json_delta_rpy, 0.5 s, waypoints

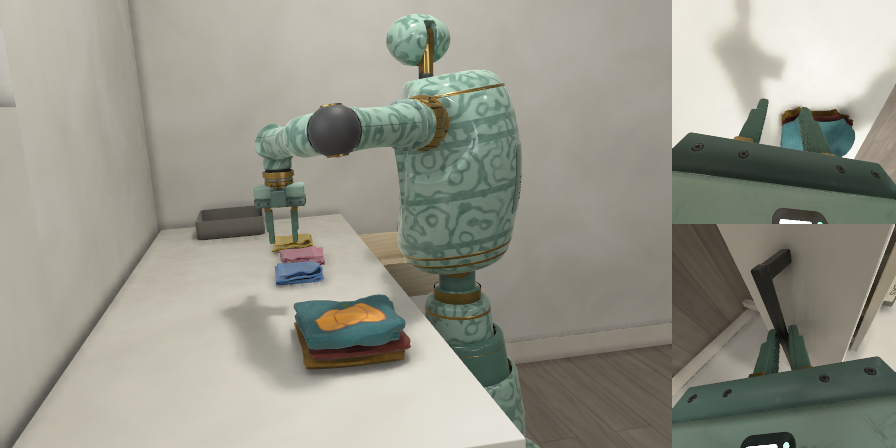R 79 -526 703, 80 -6 -59, 59 24 77, 14. L 369 316 980, 0 0 -100, -97 -23 0, 41. Base. Camera -66 1510 1282, 25 -94 -22, -97 -24 -6

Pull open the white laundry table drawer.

{"right": {"position": {"x": -18.3, "y": -7.1, "z": 1.8}, "rotation": {"roll": -0.4, "pitch": 0.6, "yaw": -0.1}, "grip": 0.06}, "left": {"position": {"x": -0.5, "y": 0.2, "z": 0.2}}}
